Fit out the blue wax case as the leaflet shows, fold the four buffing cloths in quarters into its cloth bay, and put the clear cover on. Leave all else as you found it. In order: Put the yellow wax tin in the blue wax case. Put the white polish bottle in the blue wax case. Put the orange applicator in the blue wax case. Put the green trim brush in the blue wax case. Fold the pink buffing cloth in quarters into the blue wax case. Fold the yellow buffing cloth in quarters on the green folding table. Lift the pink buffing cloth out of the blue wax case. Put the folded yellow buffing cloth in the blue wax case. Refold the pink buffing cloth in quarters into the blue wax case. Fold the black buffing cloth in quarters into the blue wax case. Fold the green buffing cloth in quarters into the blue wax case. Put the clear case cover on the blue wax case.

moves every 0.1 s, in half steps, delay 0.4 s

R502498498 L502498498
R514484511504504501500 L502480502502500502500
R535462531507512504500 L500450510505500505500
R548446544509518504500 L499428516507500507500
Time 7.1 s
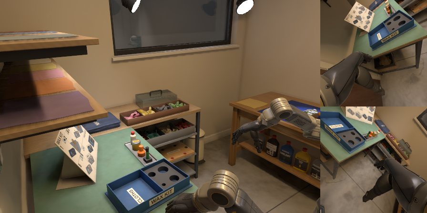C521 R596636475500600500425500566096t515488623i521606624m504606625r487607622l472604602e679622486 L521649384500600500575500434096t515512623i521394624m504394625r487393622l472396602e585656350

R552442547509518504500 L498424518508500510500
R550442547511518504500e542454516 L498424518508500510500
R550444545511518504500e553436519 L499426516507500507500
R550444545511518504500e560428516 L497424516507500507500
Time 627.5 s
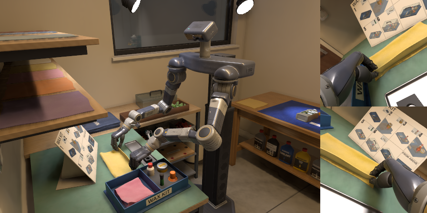C521 R427687560487596476419476447000t514540625i524550625m507552627r490543556l478542551e504651648 L460687509475597495584525548000t516460624i525450626m506452625r490457556l478458551e554623474

R498490498 L498490500500500498500
R493480495500500498500 L493480496
R489472492 L487472491502500498500
R487470491503500496500 L485470491503500496500e485474491
R485468491503500496500 L485468491503500496500e481470492
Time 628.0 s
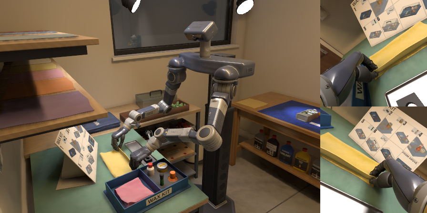C521 R427687560487596476419476447000t514540625i524550625m507552627r490543556l478542551e503651648 L460687509475597495585524547000t516460624i525450626m506452625r490457556l478458551e553623474

R486466489503500496500 L484466489503500496500
R484466489503500495500 L482464488503500495500
R482466486503500495500 L482464488503500495500
R480466486503500495500 L480468488503500495500
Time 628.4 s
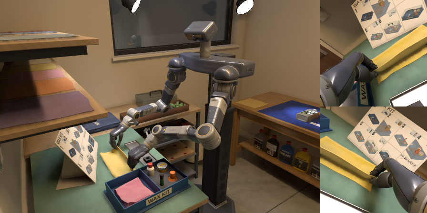C521 R424681558490597478418479446000t514540625i524550625m507552627r490543556l478542551e496648647 L457681507477597497585521548000t516460624i525450626m506452625r490457556l478458551e551618472

R480468486503500495500 L480470486503500495500
R480470486503500495500 L480468486504500493500
R482470486503500495500 L478468486504500493500
R482470488504500493500 L478468488505500495500e479470502
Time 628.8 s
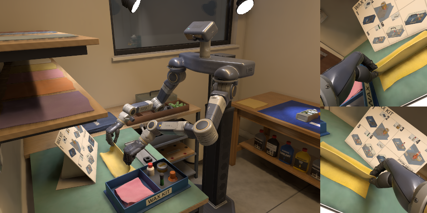C521 R420675556493598480418483446000t514540625i524550625m507552627r490543556l478542551e485643646 L453674505481598499586517548000t516460624i525450626m506452625r490457556l478458551e548612471

R480470486504500493500 L480470488505500495500
R477472483505500495500 L476472485503500495500
R475476483505500495500e458464477 L475476483503500495500
R473482482503500495500e462464476 L473480480503500495500
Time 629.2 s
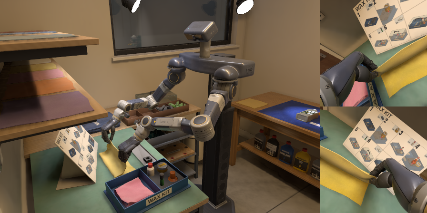C521 R416668553498598482417488445000t514540625i524550625m507552627r490543556l478542551e476637642 L448668502486599501587511549000t516460624i525450626m506452625r490457556l478458551e544607471

R471484482503500495500 L471484482503500495500
R471486482503500495500 L471486482503498495500
R473488482503500496500 L473486482503500495500
R478490486502500498500 L480488486503500496500
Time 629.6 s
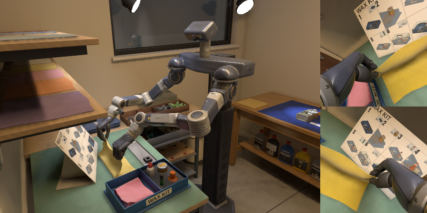C521 R409663549504599486417495445000t514540625i524550625m507552627r490543556l478542551e467630638 L442662498491600505587505549000t516460624i525450626m506452625r490457556l478458551e540602472

R486490489500500498500 L488492489
R495494495 L495494495
R500496498500500500500
R504498501 L502498500
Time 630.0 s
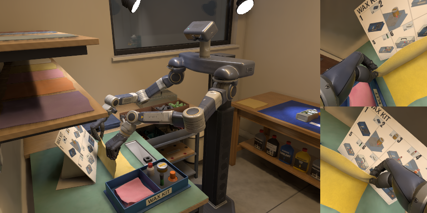C521 R403661545507599488417500445000t514540625i524550625m507552627r490543556l478542551e462624632 L436660494496600507587500549000t516460624i525450626m506452625r490457556l478458551e535600475

hold
hold
hold
hold
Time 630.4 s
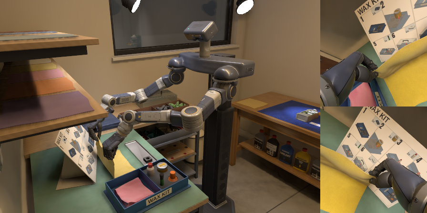C521 R402660544508599488417500445000t514540625i524550625m507552627r490543556l478542551e461623631 L435659494495600507587500549000t516460624i525450626m506452625r490457556l478458551e535600476

hold
R509500506500500502500 L509502504
R516504511497500505500 L518504510497500504500e507500493
R524506515495500507500 L526508513495500507500e517502487
R529508516494500509500 L531510516494500509500e521510486
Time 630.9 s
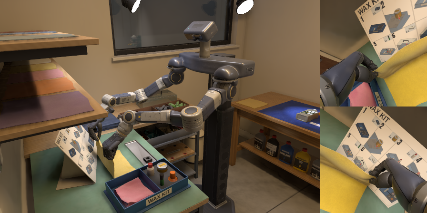C521 R402660544508599488417500445000t514540625i524550625m507552627r490543556l478542551e461623631 L435659493495600507587501549000t516460624i525450626m506452625r490457556l478458551e535600476

R531510518496500509500 L533514519496500509500e523518488
R531512518496500507500 L529516516496500507500e518514491
R527514516496500507500 L527516516496500507500
R526518515496500507500 L527516516496500507500
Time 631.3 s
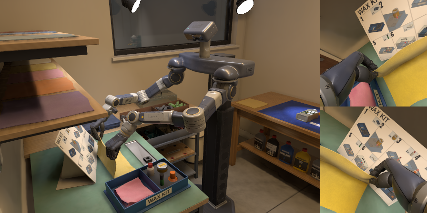C521 R406661547503599485417494445000t514540625i524550625m507552627r490543556l478542551e466629636 L439661496491599504587506549000t516460624i525450626m506452625r490457556l478458551e538601473

R526518515495500505500 L527518516497500505500
R526518515495500505500e531522518 L527520516497500505500
R526520513497500505500 L527522516497500505500
R524522513499500506500 L526522513497500504500
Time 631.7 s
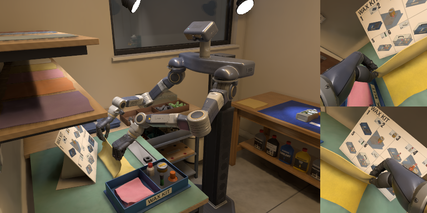C521 R412665551496598482417487445000t514540625i524550625m507552627r490543556l478542551e473635641 L445665500484599501586513549000t516460624i525450626m506452625r490457556l478458551e543605471

R522524512497500504500 L524522513497500504500
R520524512497500504500 L524524515497500505500e510518502
R520526512497500504500 L522524512497500505500
R518526512497500505500 L520524512497500504500
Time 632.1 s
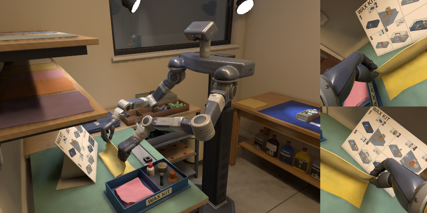C521 R417669553493598480418483446000t514540625i524550625m507552627r490543556l478542551e481641645 L450669502481598499586517549000t516460624i525450626m506452625r490457556l478458551e546609471

R516526509 L520528510497500504500
R516528509499500504500 L518530510497500504500
R515530509499500504500 L515530507497500504500
R513532507497500504500 L513530507497500504500e507518507
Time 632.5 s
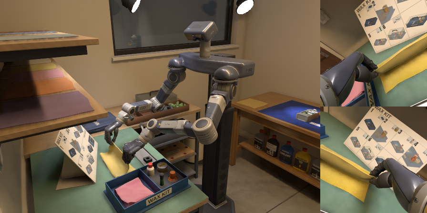C521 R420675556490597477418479446000t514540625i524550625m507552627r490543556l478542551e490646646 L454675505478597497585521548000t516460624i525450626m506452625r490457556l478458551e549614471

R511534506 L511534506e502516509
R509530506 L509532504
R507522504 L507526504
R504514503e500498502 L504516501
